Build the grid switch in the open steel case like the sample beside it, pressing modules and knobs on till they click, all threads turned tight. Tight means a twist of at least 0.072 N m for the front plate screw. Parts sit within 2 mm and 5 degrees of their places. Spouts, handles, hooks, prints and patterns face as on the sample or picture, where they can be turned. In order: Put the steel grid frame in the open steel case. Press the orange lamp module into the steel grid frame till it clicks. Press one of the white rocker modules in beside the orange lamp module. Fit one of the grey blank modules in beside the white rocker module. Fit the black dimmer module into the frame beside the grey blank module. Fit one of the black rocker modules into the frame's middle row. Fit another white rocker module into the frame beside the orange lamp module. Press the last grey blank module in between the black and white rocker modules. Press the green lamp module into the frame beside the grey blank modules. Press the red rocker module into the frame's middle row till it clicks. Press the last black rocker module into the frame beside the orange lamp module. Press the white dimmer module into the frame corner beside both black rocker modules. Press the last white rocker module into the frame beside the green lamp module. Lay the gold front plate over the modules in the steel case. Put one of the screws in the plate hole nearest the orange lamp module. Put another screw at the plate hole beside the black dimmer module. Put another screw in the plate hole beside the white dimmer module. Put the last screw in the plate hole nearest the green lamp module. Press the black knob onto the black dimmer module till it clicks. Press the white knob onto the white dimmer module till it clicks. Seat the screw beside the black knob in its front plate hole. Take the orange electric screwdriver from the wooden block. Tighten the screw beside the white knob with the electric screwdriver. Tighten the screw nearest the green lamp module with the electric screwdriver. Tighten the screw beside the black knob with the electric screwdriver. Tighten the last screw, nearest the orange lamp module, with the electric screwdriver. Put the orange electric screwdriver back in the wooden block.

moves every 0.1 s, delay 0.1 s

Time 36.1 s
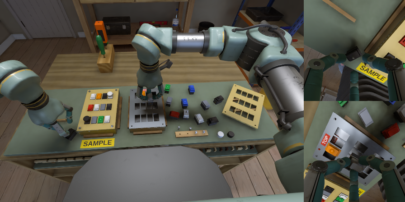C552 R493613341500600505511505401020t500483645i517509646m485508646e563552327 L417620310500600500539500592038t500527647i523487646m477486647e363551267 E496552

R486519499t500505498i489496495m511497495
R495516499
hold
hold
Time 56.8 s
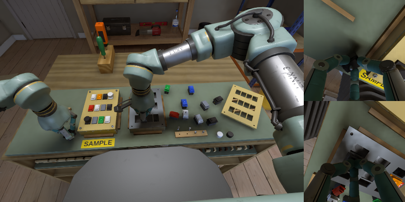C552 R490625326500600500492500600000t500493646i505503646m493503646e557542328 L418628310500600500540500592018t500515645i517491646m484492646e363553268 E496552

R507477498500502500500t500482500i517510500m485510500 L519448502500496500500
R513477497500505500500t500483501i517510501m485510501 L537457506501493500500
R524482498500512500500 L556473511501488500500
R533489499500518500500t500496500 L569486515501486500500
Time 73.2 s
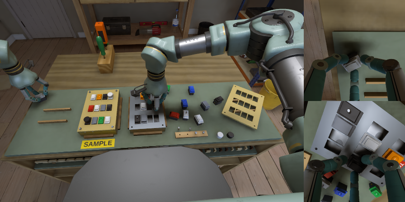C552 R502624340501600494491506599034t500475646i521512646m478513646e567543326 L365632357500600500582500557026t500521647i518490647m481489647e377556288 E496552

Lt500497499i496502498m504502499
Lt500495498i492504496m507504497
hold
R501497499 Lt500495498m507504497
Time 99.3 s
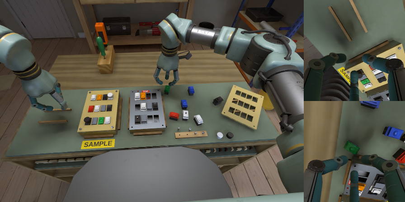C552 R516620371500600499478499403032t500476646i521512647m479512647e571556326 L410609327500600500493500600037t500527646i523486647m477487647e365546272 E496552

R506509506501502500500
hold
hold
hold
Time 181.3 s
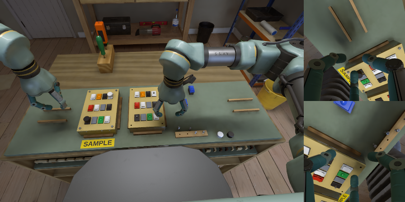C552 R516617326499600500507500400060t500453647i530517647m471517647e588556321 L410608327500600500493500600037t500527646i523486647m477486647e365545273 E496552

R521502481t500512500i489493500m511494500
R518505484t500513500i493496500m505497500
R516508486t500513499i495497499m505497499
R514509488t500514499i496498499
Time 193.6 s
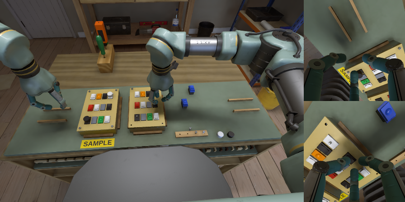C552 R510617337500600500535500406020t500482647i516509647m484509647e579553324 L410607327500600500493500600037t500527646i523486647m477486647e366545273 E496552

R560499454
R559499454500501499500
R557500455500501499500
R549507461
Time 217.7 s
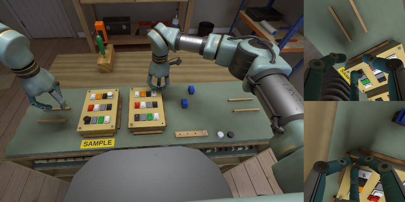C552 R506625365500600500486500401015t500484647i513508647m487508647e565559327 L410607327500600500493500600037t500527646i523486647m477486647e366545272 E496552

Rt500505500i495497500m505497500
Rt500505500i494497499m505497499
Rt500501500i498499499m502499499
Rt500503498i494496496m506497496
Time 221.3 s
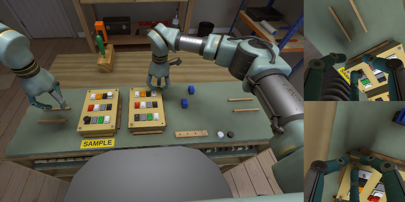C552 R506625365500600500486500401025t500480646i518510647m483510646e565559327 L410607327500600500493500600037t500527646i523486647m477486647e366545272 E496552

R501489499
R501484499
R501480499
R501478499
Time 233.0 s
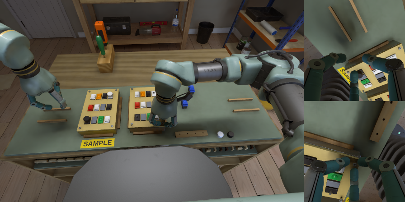C552 R509625318500600500486500401019t500481646i514508645m486508645e579565323 L410607327500600500493500600037t500527646i523486647m477486647e366545273 E496552

Rt500499501i503502501m497502501
Ri505503502
R501497499
R501494499
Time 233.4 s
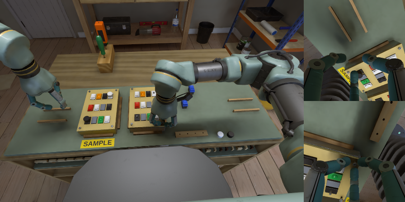C552 R509625318500600500486500401021t500482646i516509646m485509646e579565323 L410607327500600500493500600037t500527646i523486647m477486647e366545273 E496552

R501489499t500498501
R501484499t500499500
R501480499
R501479499
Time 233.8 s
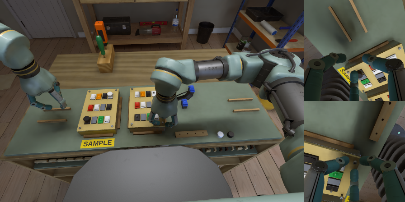C552 R509622318500600500486500401024t500480647i517510646m483510646e579562323 L410607327500600500493500600037t500527646i523486647m477486647e365545273 E496552

R501484499
R501490499
hold
hold
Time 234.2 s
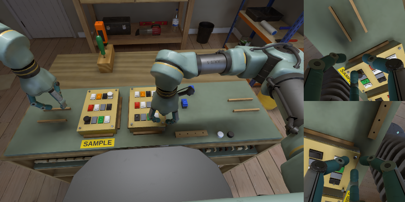C552 R509618318500600500486500401024t500479646i517510646m483510646e579560324 L410607327500600500493500600037t500527646i523486647m477486647e366545273 E496552

hold
R513497497500499500500t500495500i504502500m495503500
R528496496500497500500t500494500i506503500m493504500
R547496494500496500500t500495500
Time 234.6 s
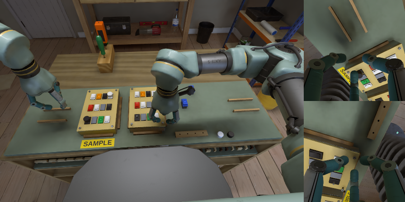C552 R512617318500600500486500401032t500476647i520512646m480512646e582559323 L410607327500600500493500600037t500527646i523486647m477486647e366545273 E496552

R561497493500495500500
R569498491500494500500
R573499491500493500500
R574499490500493500500
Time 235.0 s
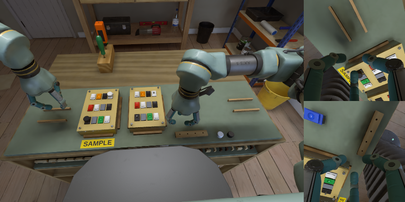C552 R530617316500600500492500400038t500473647i523513646m476514646e600557314 L410607327500600500493500600037t500527646i523486647m477486647e365545273 E496552

R574499491500493500500
R574499490500494500500
R574499490500494500500
R574499490500494500500
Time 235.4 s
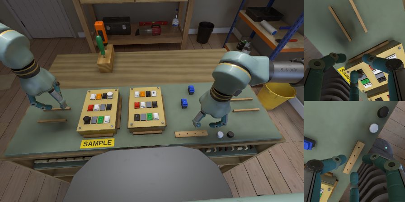C552 R553617314500600500499500400038t500473647i523513646m476514646e621555297 L410607327500600500493500600037t500527646i523486647m477486647e365545273 E496552

R573500491500493500500
R566505492500494500500
R555512493500495499500
R537520495
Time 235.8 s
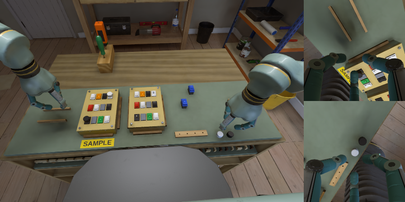C552 R573618312499600500506500400038t500473647i523513646m476514646e635553278 L410607327500600500493500600037t500527646i523486647m477486647e365545273 E496552

R520525497500498499500
R508520498
hold
hold
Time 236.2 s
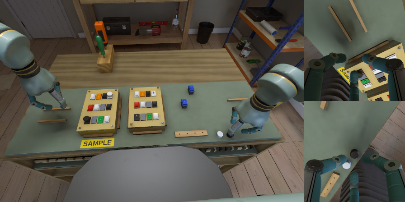C552 R579625311500600500507500400038t500473647i523513646m476514646e637555273 L410607327500600500493500600037t500527646i523486647m477486647e365545273 E496552

R500500499
hold
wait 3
R499499500
hold
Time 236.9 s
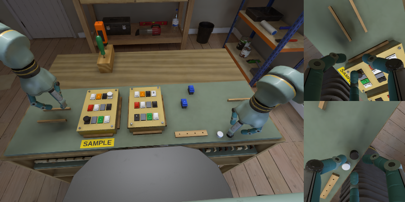C552 R579625312500600500507500400038t500473647i523513646m476514646e637555273 L410607327500600500493500600037t500527646i523486647m477486647e365545273 E496552

hold
R499498499
hold
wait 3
R500509499
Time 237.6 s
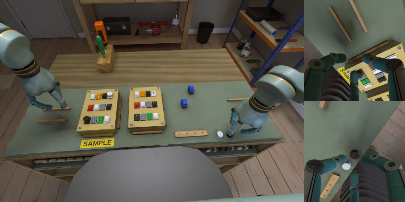C552 R578625312500600500507500400038t500473647i523513646m476514646e636555274 L410607327500600500493500600037t500527646i523486647m477486647e365545273 E496552

R500518499
R500525499
R500526499
R500523499
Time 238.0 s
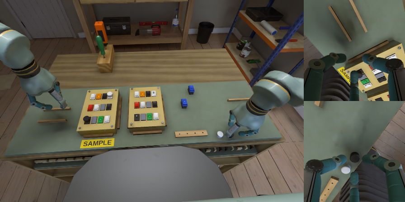C552 R578630312500600500508500400038t500473647i523513646m476514646e636557274 L410607327500600500493500600037t500527646i523486647m477486647e365545273 E496552

R500519498
R500512498
hold
hold
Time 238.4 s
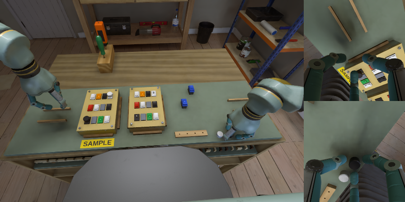C552 R578636311500600500507500400038t500473647i523513646m476514646e636560275 L410607327500600500493500600037t500527646i523486647m477486647e365545273 E496552

Rt500504500i497499500m503498500
Rt500512500i491495500m510495500
Ri491495500m510495500
Rt500502499i498499499m502499499
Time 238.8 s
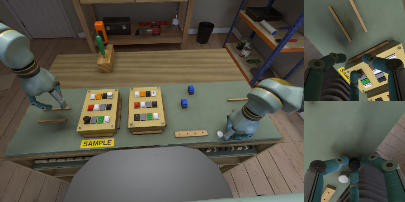C552 R578636311500600500507500400022t500483647i517510647m483510647e636560275 L410607327500600500493500600037t500527646i523486647m477486647e365545273 E496552

Rt500504498i494496497m506496497
Rt500508496i490494495m510494495
Ri489494496
Ri490495496
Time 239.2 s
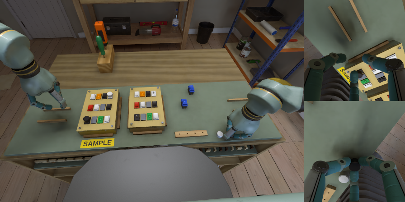C552 R578636311500600500507500400019t500484646i516509645m485509645e636560275 L410607327500600500493500600037t500527646i523486647m477486647e365545273 E496552

R500496499
R500486499
R500473499
R500458499
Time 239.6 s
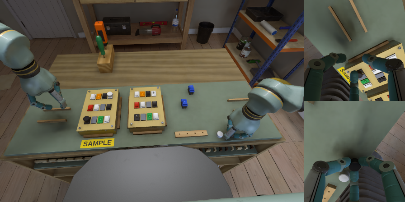C552 R578634311500600500507500400019t500484646i515509646m484509646e636559274 L410607327500600500493500600037t500527646i523486647m477486647e365545273 E496552

R497449500
R485450501e495480514
R470458503e486484530
R452472506
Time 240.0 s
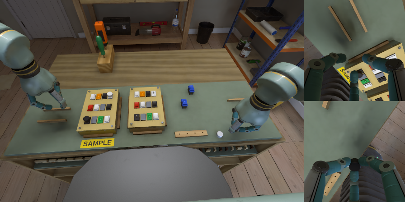C552 R575619312500600500507500400019t500484646i515509646m484509646e635553276 L410607327500600500493500600037t500527646i523486647m477486647e365545273 E496552

R439484508499501500500
R430493509
R427497510
R426499510500501500500
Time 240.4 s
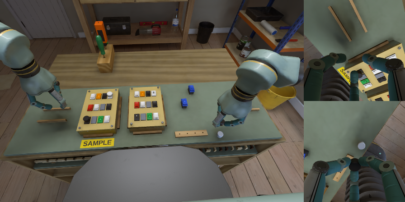C552 R559615314500600500507500400019t500484646i515509646m484509646e627552290 L410607327500600500493500600037t500527646i523486647m477486647e365545273 E496552

R426499509
R426499509
R427499509501501501500
R427499510
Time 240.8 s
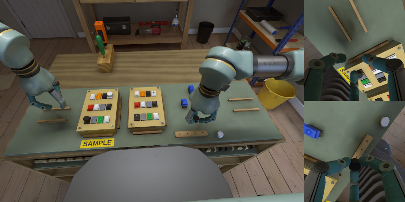C552 R537615317501600499506499400019t500484646i515509646m484509646e609555309 L410607327500600500493500600037t500527646i523486647m477486647e365545273 E496552

R427499510
R427499510500501500500
R427499509
R427498509500502500500
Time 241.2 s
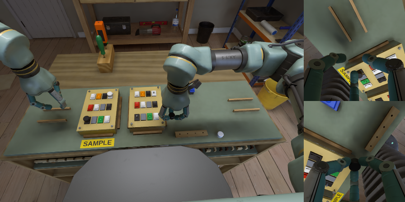C552 R512616321501600500505500400019t500484646i515509646m484509646e581557323 L410607327500600500493500600037t500527646i523486647m477486647e365545273 E496552

R428498509
R433500509
R441503508
R457509505
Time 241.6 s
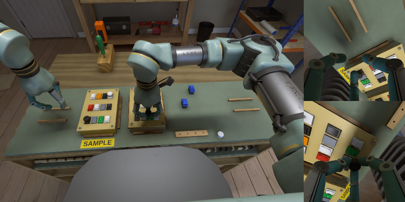C552 R491616324501600499503499400019t500484646i515509646m484509646e560557327 L410607327500600500493500600037t500527646i523486647m477486647e366545273 E496552

R473514503
R487512501
hold
hold
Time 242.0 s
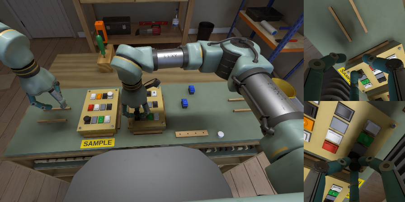C552 R483620325501600500503500400019t500484646i515509646m484509646e553559327 L411607327500600500493500600037t500527646i523486647m477486647e366545273 E496552

hold
R501500499
hold
hold
hold
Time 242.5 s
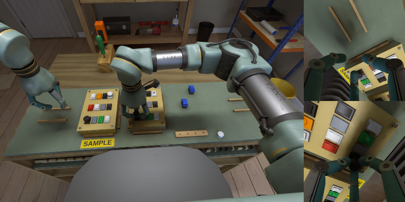C552 R483620325500600500503500400019t500484646i515509646m484509646e553560327 L411607327500600500493500600037t500527646i523486647m477486647e366545273 E496552

R502499499
R503499498
hold
hold
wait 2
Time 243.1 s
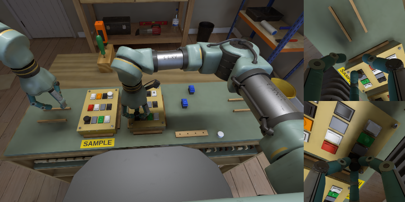C552 R484620325500600500503500400019t500484646i515509646m484509646e554560327 L411607327500600500493500600037t500527646i523486647m477486647e366545273 E496552

R501499500
hold
R501501500
R501503499
R501506499
R501507499
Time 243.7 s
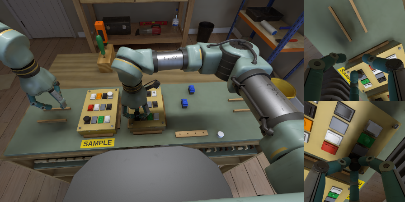C552 R484621325500600500503500400019t500484646i515509646m484509646e554560327 L411607327500600500493500600037t500527646i523486647m477486647e366545273 E496552

hold
hold
hold
hold
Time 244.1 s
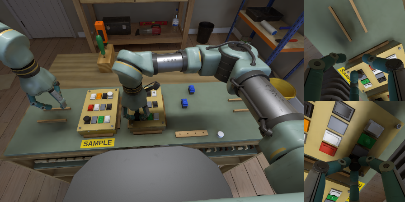C552 R484623325500600500503500400019t500484646i515509646m484509646e554561327 L411607327500600500493500600037t500527646i523486647m477486647e366545273 E496552

hold
R501500499t500503499i495497498m505497498
Rt500499500i500499500m501500500
Rt500498500i501501500m499501500
R501499500t500498500i502501500m498501500
Rt500497500i502502500m497501500
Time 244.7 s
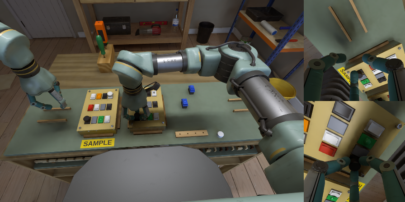C552 R484623325500600500503500400023t500482646i517510646m483510646e554562327 L411607327500600500493500600037t500527646i523486647m477487647e366545273 E496552

R501498499
Rt500498500m499501500
R501497499t500498500i502500500m499501500
R501493499t500498500i502500500
R501489499
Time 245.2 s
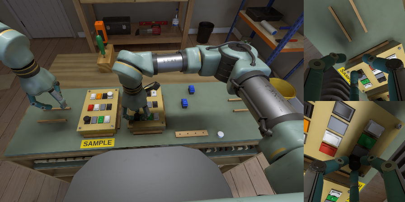C552 R484623325500600500503500400028t500478646i519511646m481511646e554561327 L411607327500600500493500600037t500527646i523486647m477487647e366545273 E496552

R501485499
R501485499t500503500i497498500m503498500
R501488499i496498500
R501492499t500504500m504498500
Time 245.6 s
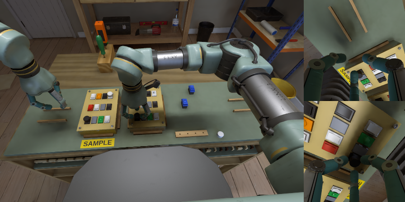C552 R484619325500600500503500400027t500479646i519510646m481511646e554558327 L411607327500600500493500600037t500527646i523486647m477486647e366545273 E496552

R501495499t500504500i496498500m504498500
Rt500504500i496498500m504498500
Rt500504500i496498500m504498500
R501499498t500504500i496498500m504498500
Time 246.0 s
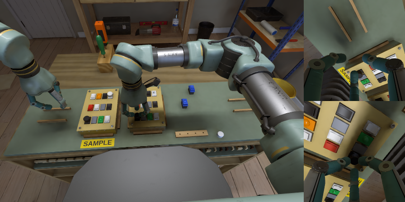C552 R484618325500600500503500400017t500484646i514508646m486508646e554558328 L411607327500600500493500600037t500527646i523486647m477486647e366545273 E496552

Rt500504500i496498500m504498500
R501501499t500504500i496498500m504498500
R501504499t500504500i496498500m504497500
R501508499t500504500i496497500m504497500
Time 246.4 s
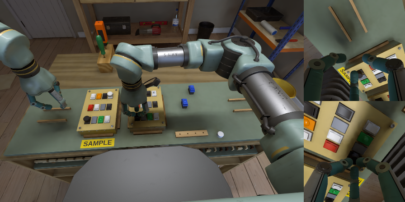C552 R484618325500600500503500400007t500489646i510506647m490506647e554558328 L411607327500600500493500600037t500527646i523486647m477486647e366545273 E496552

R501510499t500504501i496497500m504497500
R501511499t500504501i495497500m505498500
R502512499t500501499i498499499m502499499
R502516499t500505497i493496496m507496496
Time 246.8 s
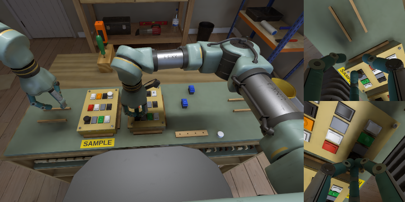C552 R483620325500600500503500400000t500492648i507504647m493504647e554559328 L411607327500600500493500600037t500527646i523486647m477486647e366545273 E496552

R502516499t500509496i489494494m511494494
R502515499t500510495i487493493m513493493
hold
hold
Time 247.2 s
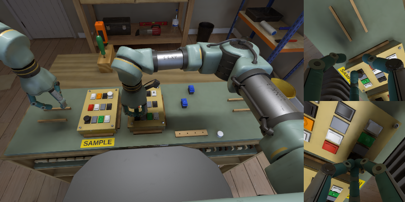C552 R483620326500600500503500400000t500493646i506503646m494503646e553560328 L410607328500600500493500600037t500527646i523486647m477486647e366545274 E496552

R502507499
R502499499t500509496
R502491499t500502498i494497496m505497496
R504485499t500490500i507505499m492504499
R514484496500499500500t500481500i516510500m484509500
R528487493500498500500t500482501i516510501m484510501
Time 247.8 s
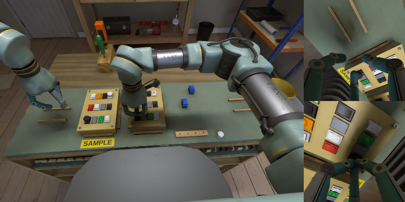C552 R484618325500600500503500400006t500488646i509505645m491505645e555557327 L411607327500600500493500600037t500527646i523486647m477487647e366545272 E496552

R546493490500496500500
R561497489500494501500
R571499488500493500500t500499500
R576500487500492500500
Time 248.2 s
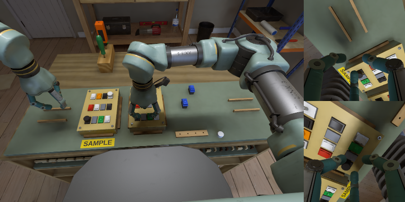C552 R497616323500600500508500400037t500473647i523513647m477513647e570556326 L411607327500600500493500600037t500527646i523486647m477486647e366545273 E496552

R577499485500492500500
R578499485500492500500
R577499485500492500500
R578499486500492500500
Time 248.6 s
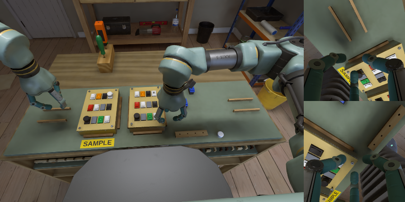C552 R520616319500600500516500401038t500473647i523514647m477514647e593555319 L410607327500600500493500600037t500527646i523486647m477486647e365545273 E496552

R578499486500492499500
R578499486500492499500
R577500485500492499500
R576501485499492500500
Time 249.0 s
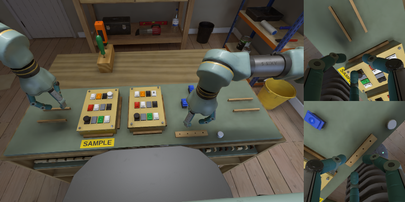C552 R543616316500600500524500403038t500473647i523514647m477514647e615552303 L410607327500600500493500600037t500527646i523486647m477486647e365545273 E496552

R569505486499493500500
R560511488500494500500
R541519492
R524525495
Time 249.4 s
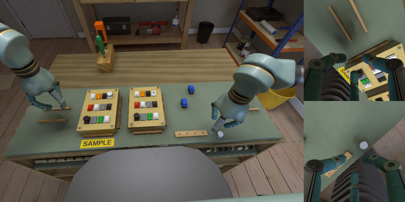C552 R564618312500600500531500405038t500473647i523514647m477514647e630552286 L410607327500600500493500600037t500527646i523486647m477486647e365545273 E496552

R510521497
hold
hold
R500501499500499500500
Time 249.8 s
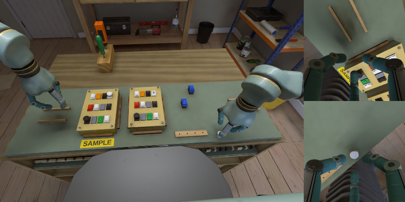C552 R568624311500600500533500405038t500473647i523514647m477514647e632554283 L410607327500600500493500600037t500527646i523486647m477486647e365545273 E496552

R500499499
hold
R500499500500500500500
R500500500
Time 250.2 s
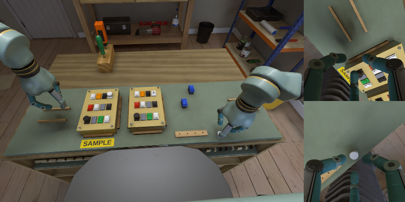C552 R568625311500600500533500406038t500473647i523514647m477514647e632555283 L410607327500600500493500600037t500527646i523486647m477486647e365545273 E496552

R499508500
R499517499
R499524499
R500525498
